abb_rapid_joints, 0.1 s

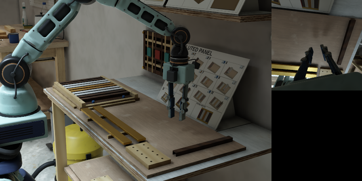R joints 18 38 -13 83 10 60 -55, 530 -256 951, 0 0 -100, 36 -93 -1, 34. Torso joints 340. Base. Camera -220 -1288 1418, 47 83 -29, 87 -49 0
MoveAbsJ [18.4,37.9,-13.2,83.4,9.5,60.1,-54.7], vmax, fine, tool0;
g_MoveTo 33.6;
Set_torso [339.5];
Set_base [0.0,0.0,0.0];

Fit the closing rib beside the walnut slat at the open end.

MoveAbsJ [21.8,41.9,-15.4,76.7,11.1,63.2,-50.0], vmax, fine, tool0;
